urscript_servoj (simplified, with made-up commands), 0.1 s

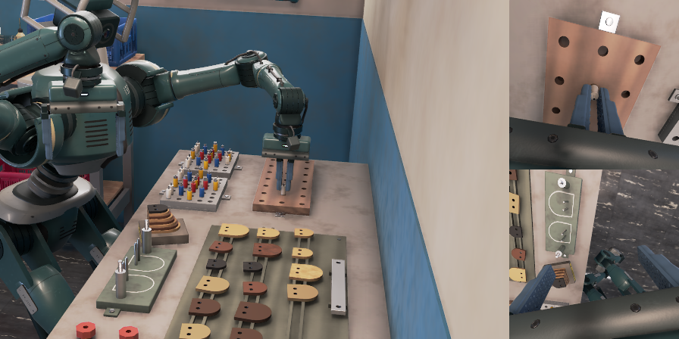R joints 151 60 -122 86 -63 114 -112, 397 -398 247, 0 0 -100, -71 -71 0, 110. L joints 108 26 -105 78 107 -87 -19, 534 137 45, -1 0 -100, -92 -38 1, 10. Torso joints 257. Base. Camera 1211 -1290 640, -44 83 -33, 88 48 4
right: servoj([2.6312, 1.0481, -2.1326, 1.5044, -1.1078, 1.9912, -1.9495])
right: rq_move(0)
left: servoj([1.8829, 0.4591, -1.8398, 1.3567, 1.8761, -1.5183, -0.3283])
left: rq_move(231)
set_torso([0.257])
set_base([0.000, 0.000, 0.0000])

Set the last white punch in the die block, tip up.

left: servoj([1.8843, 0.4591, -1.8388, 1.3561, 1.8769, -1.5203, -0.3285])
left: rq_move(239)
set_base([0.000, 0.000, 0.0001])
